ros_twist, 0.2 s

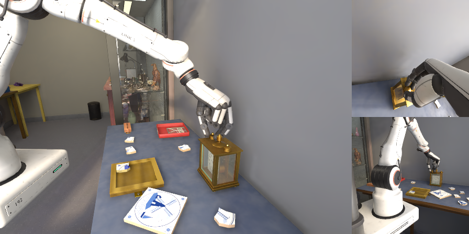R 732 159 156, 0 1 -100, 92 -39 0, 14, tips 21 49 176, 34 84 178, 9 84 178, -15 60 80, -31 60 72. Base. Camera 627 -439 398, -4 95 -30, 100 4 -1

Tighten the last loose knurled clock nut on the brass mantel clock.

twist: {linear: {x: -0.004, y: -0.001, z: 0.005}, angular: {x: -0.04, y: 0.01, z: 0.07}}
gripper: {position: 0.000}
thumb: {thumb_x: -0.005, thumb_y: -0.037, thumb_z: 0.013}
index: {index_x: 0.005, index_y: 0.016, index_z: 0.005}
middle: {middle_x: 0.001, middle_y: 0.014, middle_z: 0.010}
ring: {ring_x: 0.000, ring_y: 0.000, ring_z: 0.000}
little: {little_x: 0.000, little_y: 0.000, little_z: 0.000}
cmd_vel: {linear: {x: 0.000, y: 0.000}, angular: {z: 0.00}}
